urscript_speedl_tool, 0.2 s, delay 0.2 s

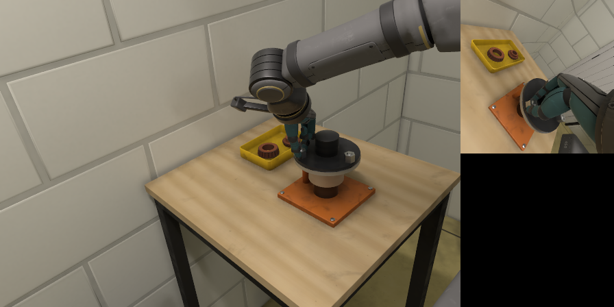R 94 379 619, -1 100 0, 62 0 78, 5, tips 12 27 104, 13 51 106, 6 38 53. Base. Camera 504, -6 51 86, 99 12 0

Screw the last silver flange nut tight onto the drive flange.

speedl(in_tool([0.000, -0.002, 0.000, 0.02, 0.03, -0.39]), a=5)
rq_move(240)
set_thumb([-0.010, -0.062, 0.017])
set_index([-0.010, 0.067, 0.018])
set_middle([0.000, 0.000, 0.000])
set_base([0.000, 0.000, 0.00])
